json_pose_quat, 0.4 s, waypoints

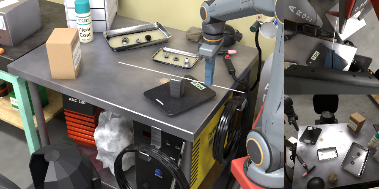R 109 -391 113, 1 0 -100, 70 71 0, 2. Camera 679 710 916, -23 -79 -57, -95 30 -3
{"arm": {"position": [0.109, -0.391, 0.113], "rotation": [0.004, 0.378, 0.926, 0.000], "gripper": 0.002}}

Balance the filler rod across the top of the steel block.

{"arm": {"rotation": [0.002, 0.374, 0.927, 0.001], "gripper": 0.036}}
